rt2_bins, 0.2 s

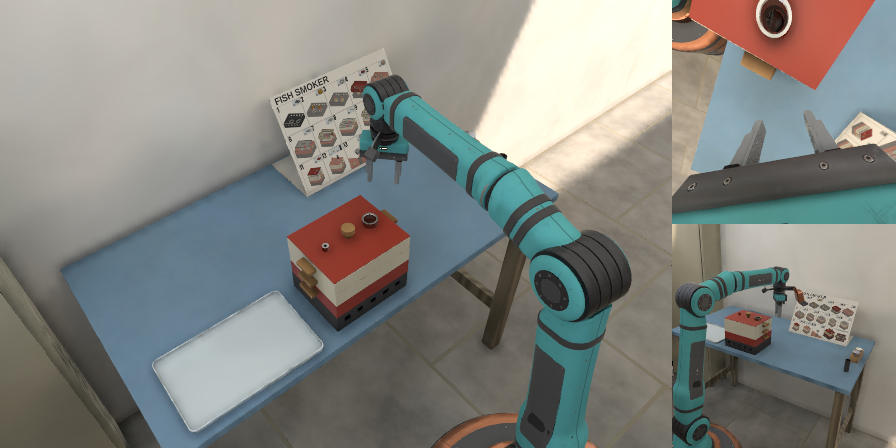R 693 82 1027, 0 0 -100, 54 84 0, 54. Base. Camera -237 556 1933, 65 -24 -72, -38 -92 -3

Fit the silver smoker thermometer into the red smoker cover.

0 151 98 121 129 129 141 130 128 128 128
